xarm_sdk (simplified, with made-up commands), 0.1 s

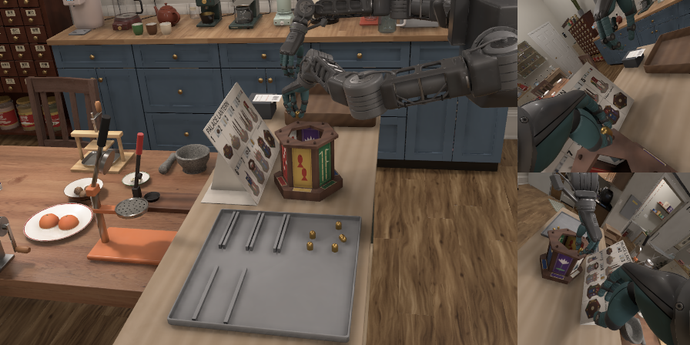R 574 -410 296, 0 0 -100, 50 87 0, 28, tips 15 26 124, 24 68 125, 6 69 125, -10 41 66. L 554 -190 229, 0 0 -100, -79 61 0, 8, tips 15 -34 125, 25 -57 126, 6 -57 125, -10 -43 56. Base. Camera 434 1578 988, 13 -87 -48, -99 -11 -7
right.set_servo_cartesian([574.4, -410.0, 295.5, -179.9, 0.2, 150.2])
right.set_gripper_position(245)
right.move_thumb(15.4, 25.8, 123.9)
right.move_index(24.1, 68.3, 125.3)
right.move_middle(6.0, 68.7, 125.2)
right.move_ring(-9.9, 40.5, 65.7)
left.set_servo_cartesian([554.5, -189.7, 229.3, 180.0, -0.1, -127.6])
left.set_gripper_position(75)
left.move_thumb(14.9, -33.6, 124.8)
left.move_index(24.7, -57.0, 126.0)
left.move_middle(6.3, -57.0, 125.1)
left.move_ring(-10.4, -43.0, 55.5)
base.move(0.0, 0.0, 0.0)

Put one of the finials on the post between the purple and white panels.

right.set_servo_cartesian([574.3, -410.3, 295.5, -179.9, 0.2, 150.2])
right.set_gripper_position(240)
right.move_thumb(15.4, 25.4, 124.0)
right.move_index(24.1, 68.3, 125.2)
right.move_middle(6.1, 68.2, 124.5)
right.move_ring(-9.9, 40.2, 65.4)
left.set_servo_cartesian([554.9, -189.2, 229.0, 180.0, 0.0, -127.6])
left.set_gripper_position(0)
left.move_thumb(18.5, -48.4, 120.6)
left.move_index(22.3, -47.3, 122.4)
left.move_middle(5.9, -52.5, 123.1)
left.move_ring(-10.6, -42.1, 56.3)
base.move(0.0, 0.1, 0.0)
